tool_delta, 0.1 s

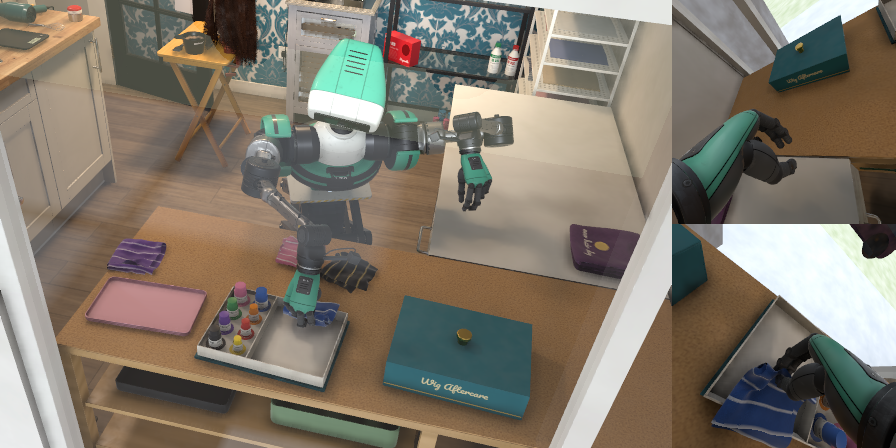R 13 1130 1150, 7 96 25, -26 26 -93, 0, tips 15 41 123, 25 53 125, 5 53 124, -10 42 56, -22 42 51. L 429 1003 1507, -1 100 1, -28 -1 96, 24, tips 15 -27 124, 24 -66 125, 6 -66 125, -10 -40 66, -22 -39 59. Base. Camera 1993, 4 59 81, 100 -7 0

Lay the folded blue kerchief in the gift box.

R500516504495500500500t502518492i497491496m500491495r500500500l500500500 L500500500500500500501t500500500i500500500m500499500r500500501l500500499 B500500500
